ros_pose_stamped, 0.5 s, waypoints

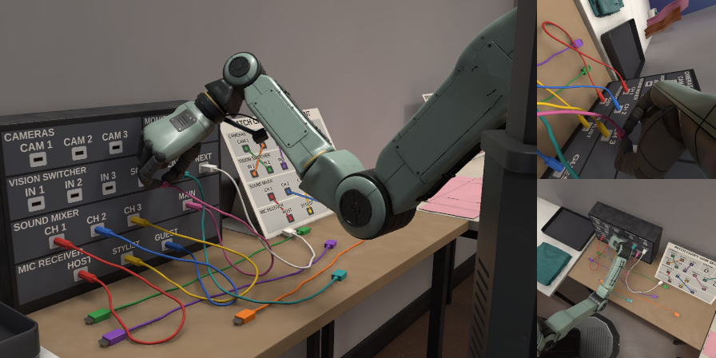R 377 609 963, 32 49 -81, -84 54 -1, 2, tips 21 38 130, 25 64 132, 8 54 76, -14 52 68. Base. Camera -597 243 1205, 96 15 -22, 16 -99 0
pose: {position: {x: 0.3773, y: 0.6087, z: 0.9634}, orientation: {x: -0.455, y: 0.835, z: 0.145, w: 0.273}}
gripper: {position: 0.0019}
thumb: {thumb_x: 0.0209, thumb_y: 0.0381, thumb_z: 0.1298}
index: {index_x: 0.0253, index_y: 0.0643, index_z: 0.1325}
middle: {middle_x: 0.0080, middle_y: 0.0538, middle_z: 0.0755}
ring: {ring_x: -0.0136, ring_y: 0.0520, ring_z: 0.0675}
base: {forward: 0.0000, left: 0.0000, turn_left: 0.000}

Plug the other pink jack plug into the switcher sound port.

pose: {position: {x: 0.3835, y: 0.6202, z: 0.9638}, orientation: {x: -0.455, y: 0.835, z: 0.145, w: 0.274}}
gripper: {position: 0.0000}
thumb: {thumb_x: 0.0210, thumb_y: 0.0393, thumb_z: 0.1289}
index: {index_x: 0.0264, index_y: 0.0624, index_z: 0.1319}
middle: {middle_x: 0.0079, middle_y: 0.0533, middle_z: 0.0760}
ring: {ring_x: -0.0136, ring_y: 0.0514, ring_z: 0.0674}
base: {forward: 0.0001, left: 0.0000, turn_left: 0.000}
